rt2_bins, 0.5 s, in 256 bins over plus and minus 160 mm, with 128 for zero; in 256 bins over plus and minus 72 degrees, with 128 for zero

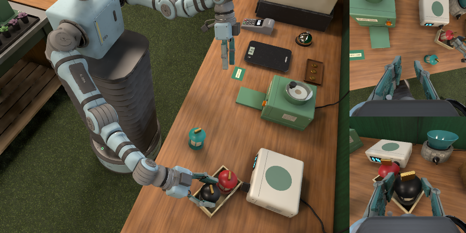R 674 -427 952, 84 22 -50, 26 -97 0, 64. L 585 -3 1114, 29 -29 -91, -8 -96 28, 32. Camera 658 -693 1752, -21 52 -83, 93 37 0

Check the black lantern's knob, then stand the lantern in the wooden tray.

0 128 128 118 128 128 128 169 128 128 128 128 128 128 188
